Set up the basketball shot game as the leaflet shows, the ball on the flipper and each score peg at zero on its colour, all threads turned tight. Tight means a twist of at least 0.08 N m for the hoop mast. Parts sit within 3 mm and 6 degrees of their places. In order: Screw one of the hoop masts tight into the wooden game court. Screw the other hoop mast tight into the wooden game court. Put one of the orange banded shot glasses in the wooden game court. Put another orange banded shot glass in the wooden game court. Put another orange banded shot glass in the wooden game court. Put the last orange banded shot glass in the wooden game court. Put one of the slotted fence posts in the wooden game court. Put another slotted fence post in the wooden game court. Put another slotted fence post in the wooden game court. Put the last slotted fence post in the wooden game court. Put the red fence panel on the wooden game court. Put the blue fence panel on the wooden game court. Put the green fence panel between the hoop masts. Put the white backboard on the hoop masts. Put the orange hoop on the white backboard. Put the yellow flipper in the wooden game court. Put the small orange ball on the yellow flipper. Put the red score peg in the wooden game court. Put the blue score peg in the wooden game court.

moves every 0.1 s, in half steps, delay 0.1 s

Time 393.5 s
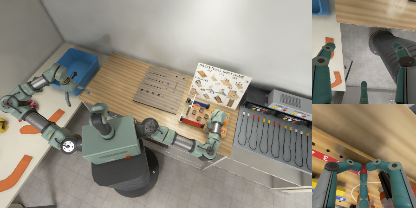C561 R608814369498600500407499537011t500486632i512506632m489506632e577748307 L369737401500600500597500523142t500582647i571459647m429459647e315692358

Rt500496500i503502500m497502500
Rt500495500i504502500m496503500
R499498498t500493500i505504500m493505500
Rt500494501i505504500m493505501
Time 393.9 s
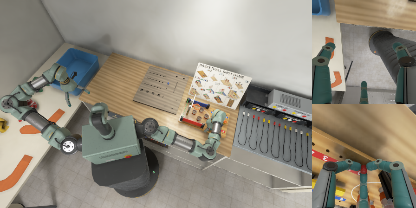C561 R608814369498600500407499537018t500482632i515507632m486507632e577748307 L369737401500600500597500523142t500582647i571459647m429459647e315692358

Rt500495501i505504500m494504501
Ri502502501
Rt500497502i500500501
Rt500500501m499501501
